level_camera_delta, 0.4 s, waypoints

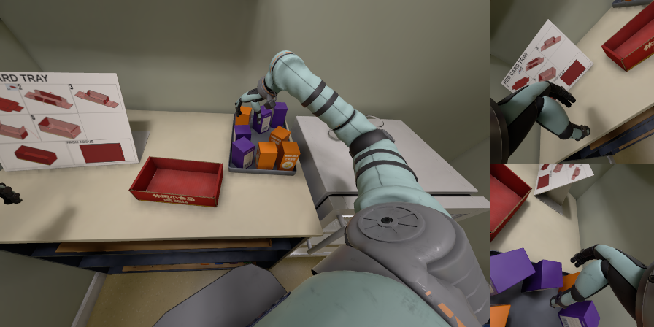R 35 332 495, 6 99 9, -86 1 52, 70, tips 13 -2 105, 18 81 105, 4 80 105. L -457 342 131, 0 100 0, 17 0 -99, 49, tips 13 -9 104, 17 -71 105, 3 -70 105. Base. Head -30 43. Camera 503, 5 76 65, 100 -7 0

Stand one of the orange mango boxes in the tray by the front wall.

R485509636522469491503t500498500i500502500m500502500 L500500500500500500499t500500500i500501500m500500500 B500500500
